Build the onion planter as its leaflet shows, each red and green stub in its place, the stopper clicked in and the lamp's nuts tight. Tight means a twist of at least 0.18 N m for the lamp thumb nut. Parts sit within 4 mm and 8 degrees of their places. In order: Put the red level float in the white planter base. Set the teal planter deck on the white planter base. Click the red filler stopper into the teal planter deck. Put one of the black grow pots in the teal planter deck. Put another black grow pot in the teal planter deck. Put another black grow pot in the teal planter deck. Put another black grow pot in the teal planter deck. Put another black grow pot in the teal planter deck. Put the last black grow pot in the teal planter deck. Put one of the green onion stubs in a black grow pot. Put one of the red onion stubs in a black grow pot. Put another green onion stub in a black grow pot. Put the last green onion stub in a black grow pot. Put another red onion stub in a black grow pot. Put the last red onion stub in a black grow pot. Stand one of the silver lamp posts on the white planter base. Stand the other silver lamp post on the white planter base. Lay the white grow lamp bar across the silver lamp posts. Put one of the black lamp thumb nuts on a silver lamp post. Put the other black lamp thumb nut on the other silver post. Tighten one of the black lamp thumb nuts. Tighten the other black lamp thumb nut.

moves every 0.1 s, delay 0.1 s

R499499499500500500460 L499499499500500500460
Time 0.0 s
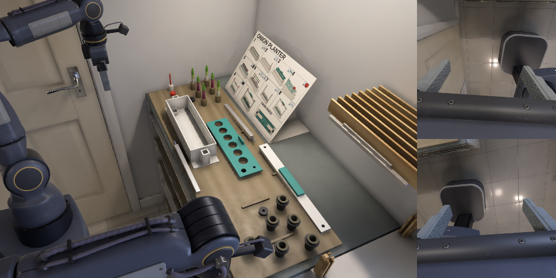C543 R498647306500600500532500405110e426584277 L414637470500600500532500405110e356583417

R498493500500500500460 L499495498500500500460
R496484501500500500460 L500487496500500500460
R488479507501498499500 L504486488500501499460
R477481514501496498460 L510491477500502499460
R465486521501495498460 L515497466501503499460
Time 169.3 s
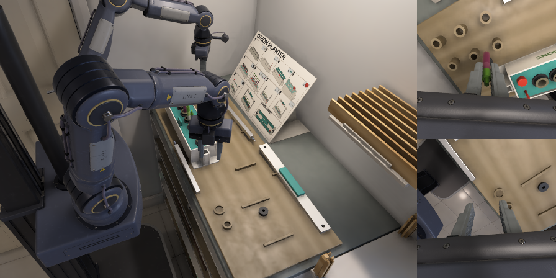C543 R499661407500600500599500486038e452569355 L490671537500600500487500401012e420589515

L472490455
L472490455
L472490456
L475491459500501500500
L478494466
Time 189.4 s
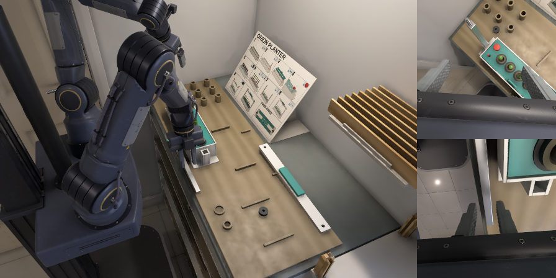C543 R481696430508598481593500538029e467576392 L462631498507587549584521450110e385568491

R500506500 L497481483493517504500
L497481483493517505500
L497482483493517505500
R499499499 L497482482493517505500
L496482483493516505500
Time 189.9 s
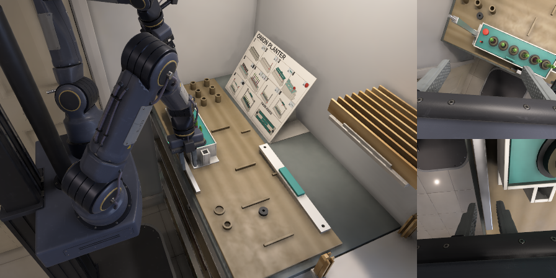C543 R481698430508598481593500538029e468578395 L461622489513593534563519425110e379569491

L496481483493517505500
L496481482493517504500
L496481482493517504500
L496481482493517505500
L496481482493517505500
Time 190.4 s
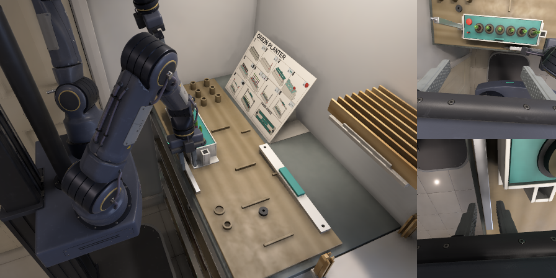C543 R481698430508598481593500538029e468578395 L459612480512598518535512407110e378569491

L496481482492517505500
L496482483493517505500
L496487484494515504500
L496495487495512503500
L497503491496508502500
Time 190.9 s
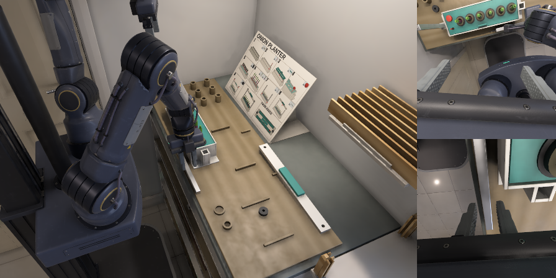C543 R481698430508598481593500538029e468578395 L457604472507600503505502400110e381568491

L498507496
L499506498
hold
hold
hold
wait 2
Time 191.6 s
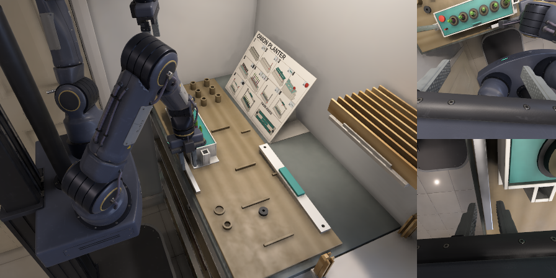C543 R481698430508598481593500538029e468578395 L457606470506600500501500400110e381568491

R500500498 L499500498
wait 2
L499499499
hold
R499501499
R499508498500499499500
R499516498e500506515
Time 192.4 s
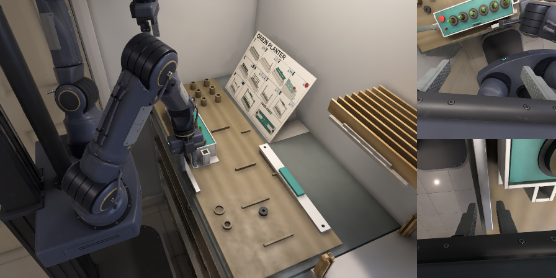C543 R481699430508598481592500538029e468578395 L457606470506600500501500400110e381568491

R499517499
R499514499
R499511499
R499508499
hold
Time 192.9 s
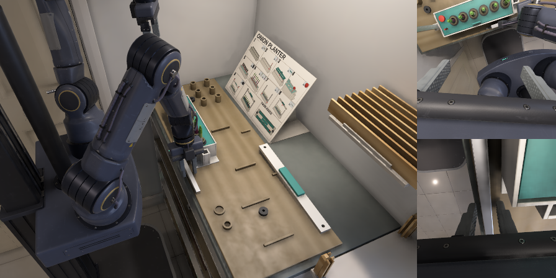C543 R481707429509598481592500539029e469581402 L457606470506600500501500400110e381568491

R500501499
hold
hold
R499499500500500500471
hold
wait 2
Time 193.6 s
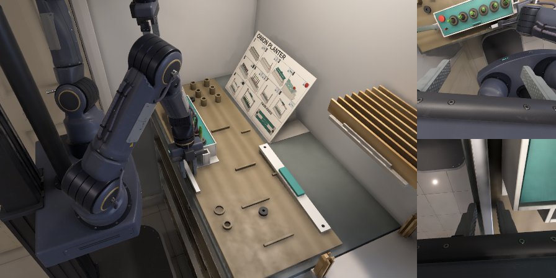C543 R481707429509598481592500539029e469582403 L457606470506600500501500400110e381568491

hold
hold
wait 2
R499489499
R499477499
R499462499
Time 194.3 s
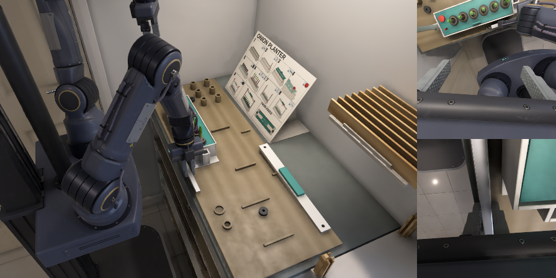C543 R481706429509598481592500539015e469581402 L457606470506600500501500400110e381568491

R500451499
R500445499
R500445499
R500455500501500501500
R500467502504500502500
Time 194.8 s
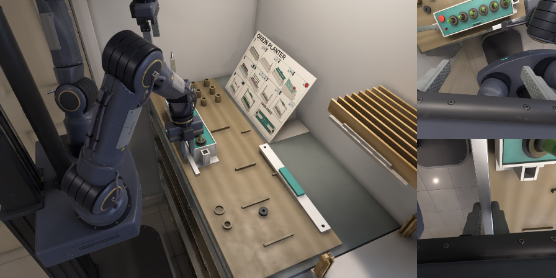C543 R481682429509598481592499539015e461572384 L457606470506600500501500400110e381568491

R502481504510501505500
R504490506515501507500
R505496507517500507500
R504498507518500507500
R504499507518501508500
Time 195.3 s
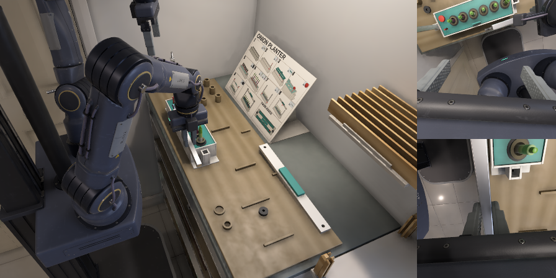C543 R483672432500600500592500538015e459570371 L457606470506600500501500400110e381568491

R504499507518501508500
R505498507519500508500
R504498507519500507500
R505497507519500507500
R505497507518500508500
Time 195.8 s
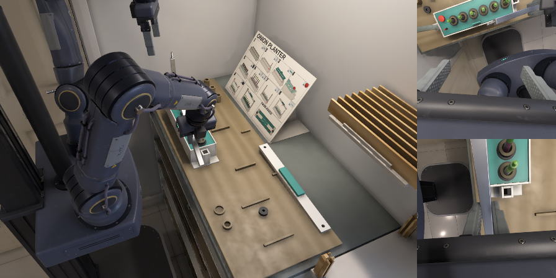C543 R486672436487594533593500538015e462572361 L457606470506600500501500400110e381568491

R505497507518500508500
R505497507518500508500
R504496507518500508500
R504496506519500508500
R504495506519500507500
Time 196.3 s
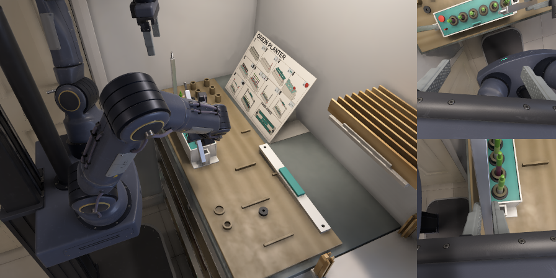C543 R489670440475575561593501538015e469577354 L457606470506600500501500400110e381568491

R505495506519500507500
R506495506518500507500
R505495505518500508500
R505495505518500508500
R505496505518500507500
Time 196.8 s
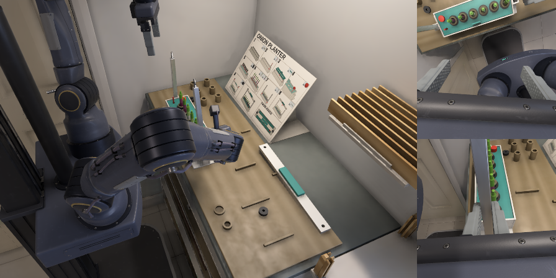C543 R492668443467548581593500538015e481588346 L457606470506600500501500400110e381568491

R505498504516500506500
R503501503513500505500e518526493
R501504502508500503500
R500506501504500502500
R499504500
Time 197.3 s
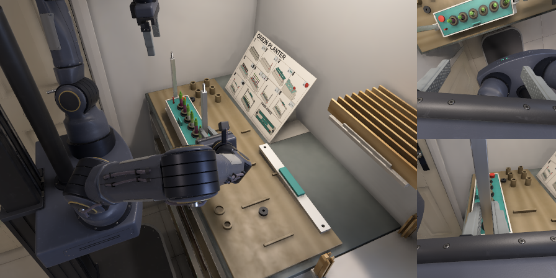C543 R495668445463522590593500538015e491601340 L457606470506600500501500400110e381569491

hold
hold
hold
hold
R499502500
R499504500500500499500
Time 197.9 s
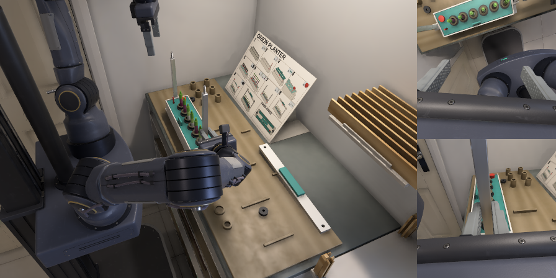C543 R495669445463521591593500538015e492603340 L457606470506600500501500400110e381569491

hold
hold
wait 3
R498499501
hold
hold
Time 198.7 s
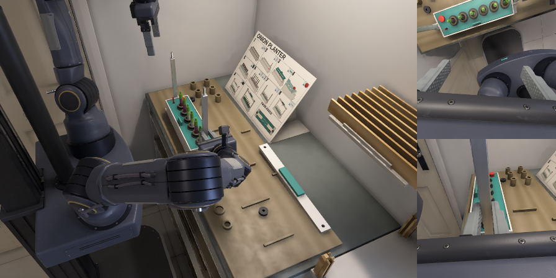C543 R495671445463521591593499538015e492604340 L457606470506600500501500400110e381569491

hold
R499500499
hold
R500501499
R499502499
R499503500
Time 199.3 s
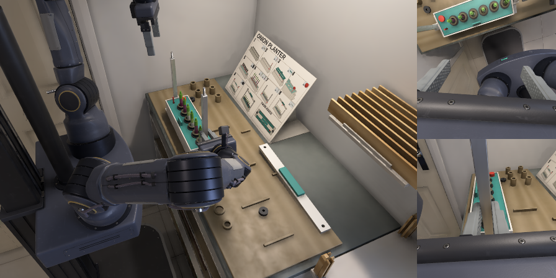C543 R495671445463521591593499538015e492604340 L457606470506600500501500400110e381569491

R499503500
R499503500
R499503500
hold
hold
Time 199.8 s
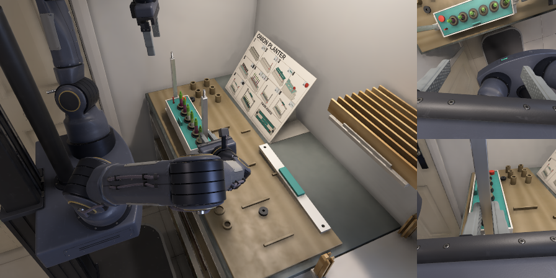C543 R495673445463521591593499538015e493606340 L457606470506600500501500400110e381569491

hold
R499507500
R499514500
R499519499500501501500
R499519499
